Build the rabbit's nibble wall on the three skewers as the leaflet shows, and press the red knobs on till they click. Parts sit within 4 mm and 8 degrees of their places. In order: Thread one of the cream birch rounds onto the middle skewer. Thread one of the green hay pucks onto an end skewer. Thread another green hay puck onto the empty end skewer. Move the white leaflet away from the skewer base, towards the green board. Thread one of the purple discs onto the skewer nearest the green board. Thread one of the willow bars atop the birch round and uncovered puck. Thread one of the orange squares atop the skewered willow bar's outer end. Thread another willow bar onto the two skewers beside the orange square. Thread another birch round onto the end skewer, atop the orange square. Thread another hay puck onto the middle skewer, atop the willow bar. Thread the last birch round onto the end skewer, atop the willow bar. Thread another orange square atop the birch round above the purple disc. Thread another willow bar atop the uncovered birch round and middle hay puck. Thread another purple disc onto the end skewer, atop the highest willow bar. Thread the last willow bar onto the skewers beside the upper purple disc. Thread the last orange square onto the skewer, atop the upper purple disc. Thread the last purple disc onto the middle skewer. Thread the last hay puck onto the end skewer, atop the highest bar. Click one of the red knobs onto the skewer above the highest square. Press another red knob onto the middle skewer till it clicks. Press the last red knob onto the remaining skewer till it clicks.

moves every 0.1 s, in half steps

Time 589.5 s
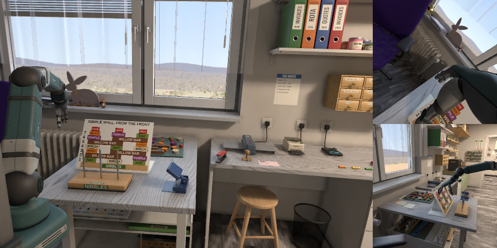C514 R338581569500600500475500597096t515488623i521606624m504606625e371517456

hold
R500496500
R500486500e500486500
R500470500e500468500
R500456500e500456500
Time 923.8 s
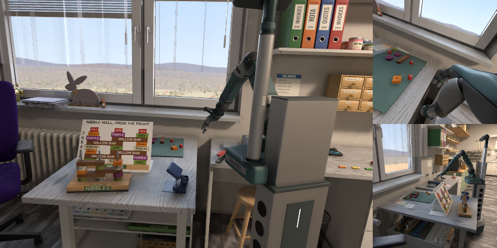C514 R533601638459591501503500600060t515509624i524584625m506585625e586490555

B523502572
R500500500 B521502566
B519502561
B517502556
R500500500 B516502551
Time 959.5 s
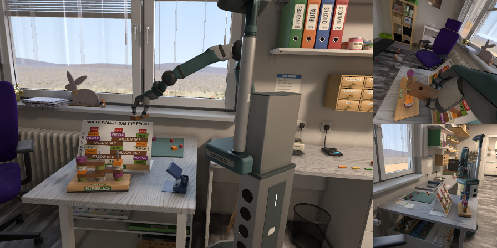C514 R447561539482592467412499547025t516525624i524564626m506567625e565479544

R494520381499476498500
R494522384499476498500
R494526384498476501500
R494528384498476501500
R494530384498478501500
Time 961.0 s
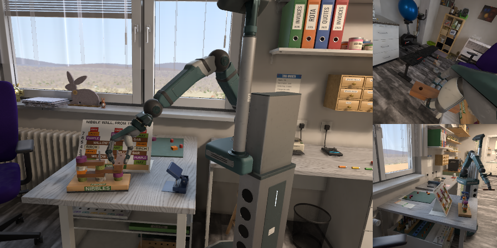C514 R443589461501593462400500497025t516525624i524564626m506567625e537492520

R501520480
R501504494t500511497i499493498m500496499
R503500501500500500500
hold
Rt501512497 B499500499
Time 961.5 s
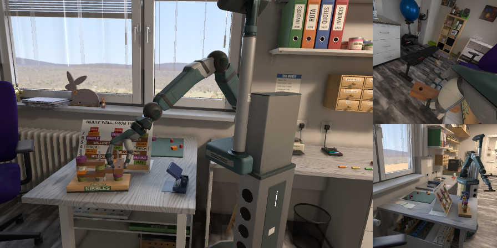C514 R443590459501592462400500497026t515525624i524564626m506568625e536494519

B497500495
B494500489
B491500483
B487500477
B484500471
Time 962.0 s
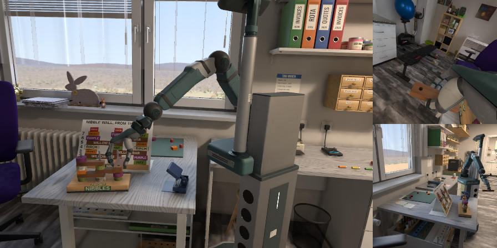C514 R442590463499592462400500501026t515525624i524564626m506568625e537494518

R500498500 B480501466
B477501460
R499500503 B474501456
B472501451
B469502446
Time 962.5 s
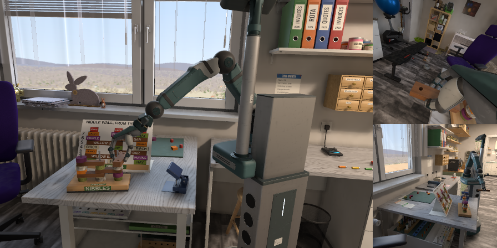C514 R440590476493592463402500518026t515525624i524564626m506568625e542494515

B466502440
B463502437
R500498500 B461502433
B459503428
B457503425
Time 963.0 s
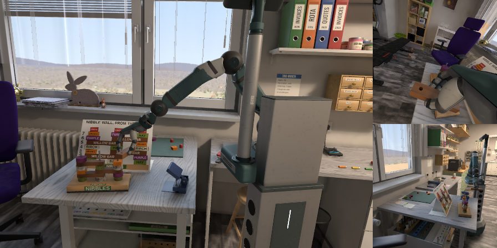C514 R440590497484592465409500541026t515525624i524564626m506568625e549494510

R501500502 B455503423
B453504420
B452504417
B451504416
B450504414
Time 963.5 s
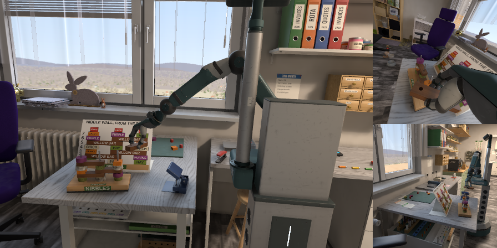C514 R448590519475592472425500566026t515525624i524564626m506568625e556494500

B449504412
B448505411
B448505410
R501500502 B449505411
B449505412
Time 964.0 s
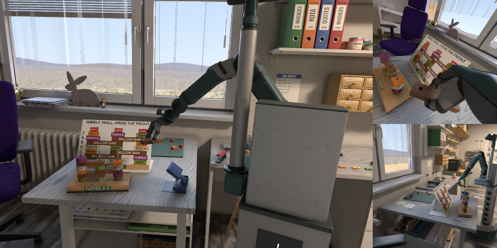C514 R462590539467592480448500585026t515525624i524564626m506568625e559494489

B448505412
B449505414
B450505415
Rt502512498m500495498 B451504416
B452504418
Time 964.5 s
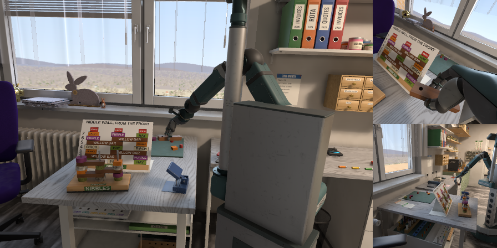C514 R484590556463592492480500598026t515525624i524564626m506567625e559494476

Rt502513497 B454504420
Rt501512497 B455504423
R501500502 B457504426
B459504430
B462503435
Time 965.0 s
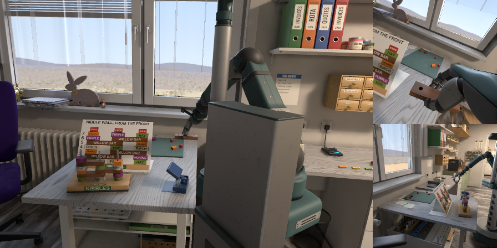C514 R506590563462592503508500600026t515525624i524564626m506567625e555494466

R501500502 B464503440
B466503444
B468502449
R500500500 B471502455
B475502459
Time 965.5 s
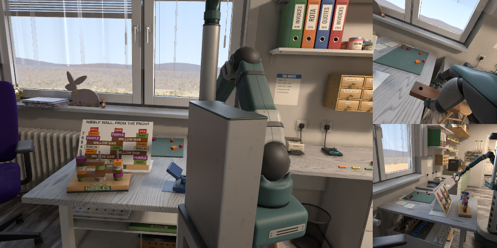C514 R523590565464592511528500596026t515525624i524564626m506567625e551494459

B478502465
B481501471
R499498498 B484501476
Rt501513497 B487501480
Rt501512497 B490501484
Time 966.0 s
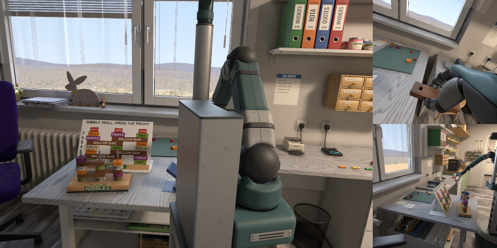C514 R530590564465592514537500593026t515525624i524564626m506567625e547494456

R500500500 B493501490
Ri500493498 B497501494
hold
hold
hold
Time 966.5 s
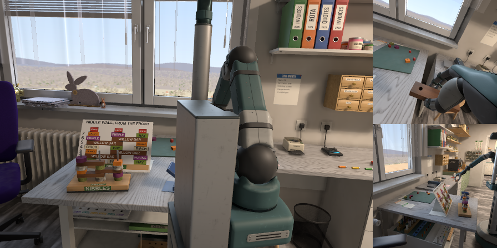C514 R531590564465592515538500592026t515525624i525564625m506567625e547494455

hold
hold
hold
hold
hold
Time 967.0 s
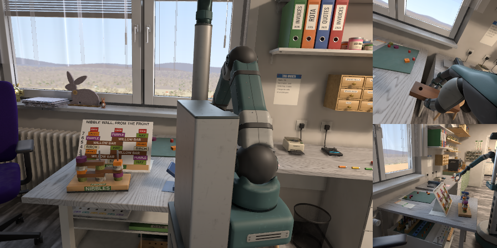C514 R531590564465592515539500592026t515525624i525564625m506567625e547494455

B499500501
B492500504
B481500511
B469499521
B458498532
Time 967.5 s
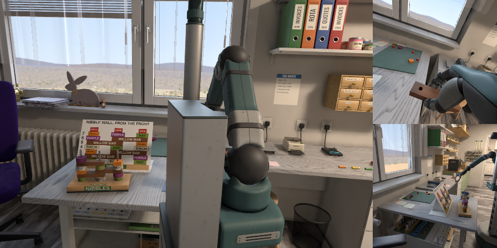C514 R519590562464592514537500593026t515525624i525564625m506567625e539494454

R497500499 B449497537
B441497539
R499498498 B436496541
R499498498 B432496541
B431496541
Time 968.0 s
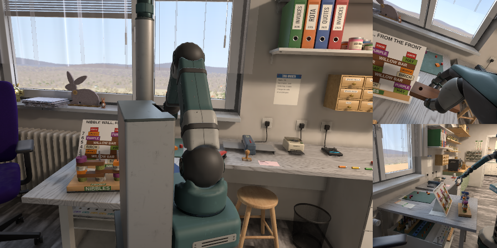C514 R467590552463592510525500597026t515525624i525564625m506567625e503494447

B432496538
B436496535
B441496530
B449497525
B459497519
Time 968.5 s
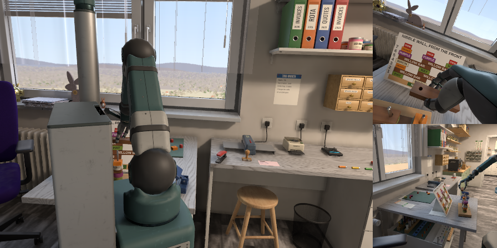C514 R420590536462592505513500599026t515525624i525564625m506567625e467494436

B471498512
R504500502 B482498506
hold
R503500501
hold
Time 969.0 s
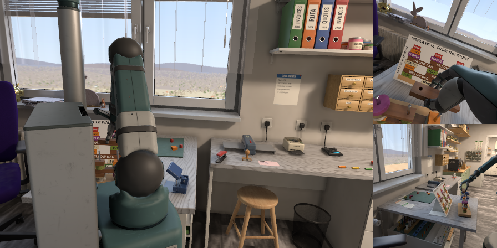C514 R413590532462592505512500599026t515525624i525564625m506567625e458494432

hold
hold
hold
hold
R498494497500498500500 B500500500
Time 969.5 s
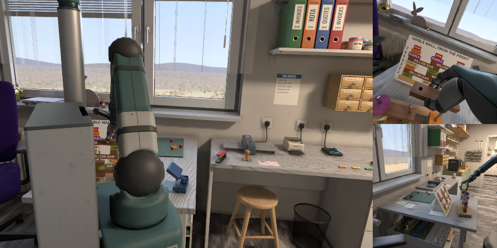C514 R412590532462592504511500599026t515525624i525564625m506567625e458494432

R494490492501496497500
R490496482499492496500
R487506477498490494500
R487514477498490494500
R490518482499492496500
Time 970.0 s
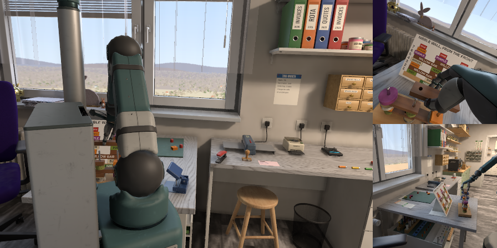C514 R410591528466594501504500600026t515525624i525564625m506567625e457493431

R494518492501494497500
R498514497
R499508498
Rt502512497
hold
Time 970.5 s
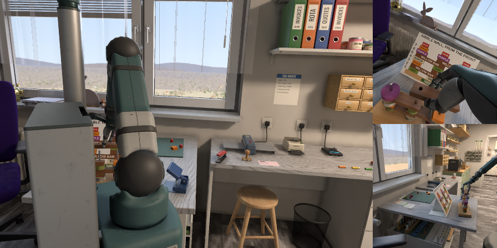C514 R409594527467594501502500600026t516525624i525564625m506567625e456494431

R500500500
hold
hold
R503508501497502499500
R506516501496502501500
R506518501
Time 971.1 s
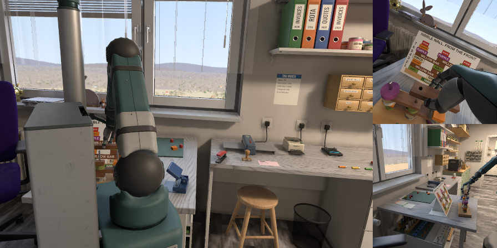C514 R410596527467594500503501600026t516525624i525564625m506567625e456494432

R503512501
R500510500500500500500
R500512500
R500514500
R502512499
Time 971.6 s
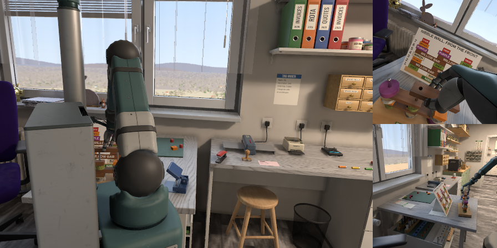C514 R410599527467594500504502600026t516525624i525564625m506567624e456496434

R502506499
hold
R500500500
hold
R500502500
R500512500
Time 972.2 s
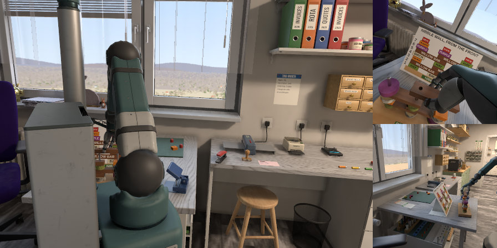C514 R410600527467594500504502600026t516525624i525564625m506567624e455496434

R502526499
R502538499
R500542500
R500534500
R500524500
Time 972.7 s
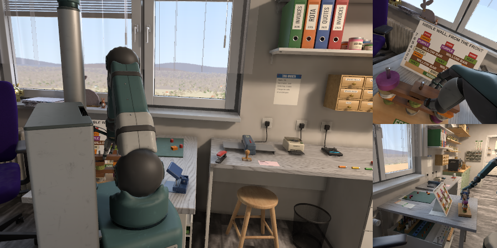C514 R410609527467594499504502600026t516525624i525564625m506567624e454500438

R502514499501502502500
R502508499
hold
R500500500
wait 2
Rt500508499i499495499m500497499
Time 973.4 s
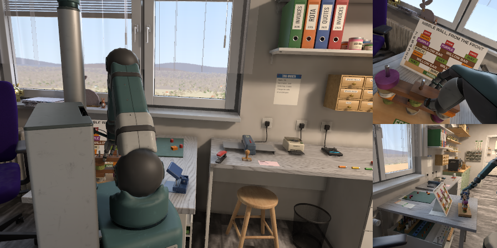C514 R410611527466594500504501600026t516525624i525564625m506567625e454501439

R500498500t500502500i500499500m500499500
R500496500t500499500i500501500m500501500
R500494500t500497500i500503500m500504500
R502490499t500495500i500507500m500506500
R504484499t500488499i500517499m500512500
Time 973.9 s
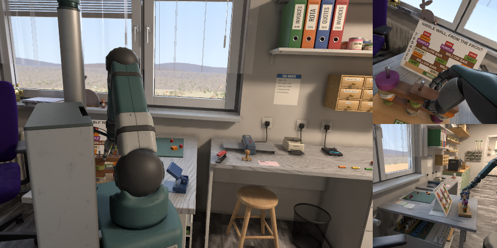C514 R410609527466594500504501600036t516520625i525570626m507573625e454500439

R516474499499502498500t500492500i499513500m500509501
R533464499499504498500
R564462498501506497500
R590464497499510496500
R606470496498512494500t499500500
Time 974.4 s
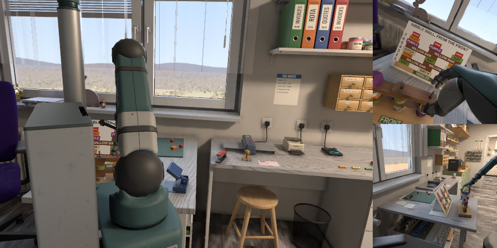C514 R425601527469595502511502599052t516513625i524581626m507580626e460494434

R612476494498514494500
R614482490498514494500
R613484489500514493500
R614486486500514493500
R615488485498516494500
